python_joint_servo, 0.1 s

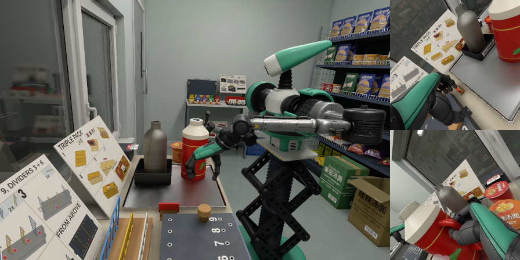R joints -2 17 -7 121 68 -40 38, 467 -45 159, 12 98 -13, 99 -12 0, 4, tips 15 38 124, 21 57 126, 4 56 125, -13 57 122, -28 58 109. L joints 124 78 -122 104 98 -49 -5, 512 335 167, -1 0 -100, -89 46 0, 57, tips 15 -11 124, 21 -83 125, 4 -83 125, -12 -84 122, -28 -85 109. Torso joints 280. Base. Camera 702 979 519, -22 -93 -28, -98 21 6
right.servo_j([-0.027, 0.304, -0.128, 2.108, 1.195, -0.691, 0.672])
right.gripper.move(0.004)
right.move_thumb(0.015, 0.038, 0.124)
right.move_index(0.021, 0.057, 0.126)
right.move_middle(0.004, 0.056, 0.125)
right.move_ring(-0.013, 0.057, 0.122)
right.move_little(-0.028, 0.058, 0.109)
left.servo_j([2.156, 1.367, -2.123, 1.812, 1.709, -0.847, -0.089])
left.gripper.move(0.057)
left.move_thumb(0.015, -0.011, 0.124)
left.move_index(0.021, -0.083, 0.125)
left.move_middle(0.004, -0.083, 0.125)
left.move_ring(-0.012, -0.084, 0.122)
left.move_little(-0.028, -0.085, 0.109)
torso.move(0.280)
base.move(0.000, 0.000, 0.000)

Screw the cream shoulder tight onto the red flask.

right.move_thumb(0.015, 0.037, 0.124)
right.move_little(-0.027, 0.059, 0.109)
left.servo_j([2.072, 1.382, -2.104, 1.671, 1.860, -0.822, -0.380])
left.gripper.move(0.056)
left.move_thumb(0.016, -0.011, 0.124)
left.move_middle(0.004, -0.084, 0.125)
left.move_ring(-0.012, -0.083, 0.122)
left.move_little(-0.028, -0.084, 0.109)
